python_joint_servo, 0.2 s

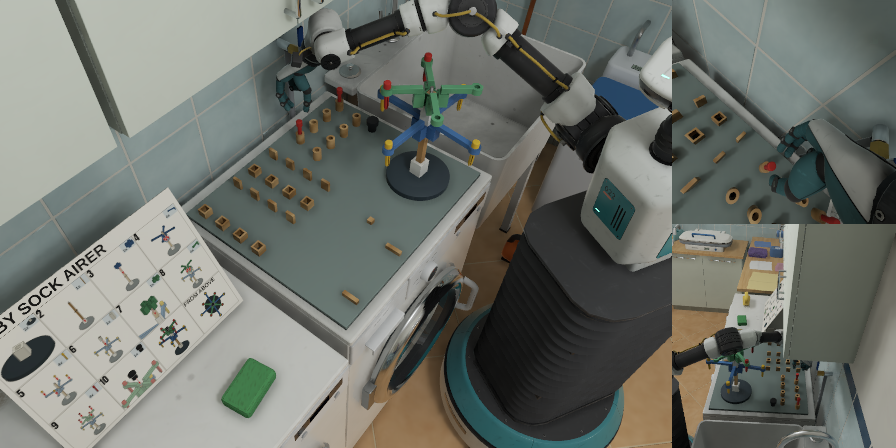R joints -32 134 66 133 -44 40, 547 -611 985, -4 23 -97, 65 -73 -20, 34, tips 15 22 125, 23 71 125, 7 71 125, -10 40 66, -21 39 60. Torso joints 232. Base. Camera 853 443 1901, -22 -57 -79, -93 36 0
arm.servo_j([-0.556, 2.345, 1.153, 2.315, -0.766, 0.694])
arm.gripper.move(0.034)
arm.move_thumb(0.015, 0.022, 0.125)
arm.move_index(0.023, 0.071, 0.125)
arm.move_middle(0.007, 0.071, 0.125)
arm.move_ring(-0.010, 0.040, 0.066)
arm.move_little(-0.021, 0.039, 0.060)
torso.move(0.232)
base.move(0.000, 0.000, 0.000)

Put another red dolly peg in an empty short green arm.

arm.servo_j([-0.560, 2.347, 1.150, 2.318, -0.764, 0.692])
arm.gripper.move(0.035)
arm.move_index(0.023, 0.072, 0.125)
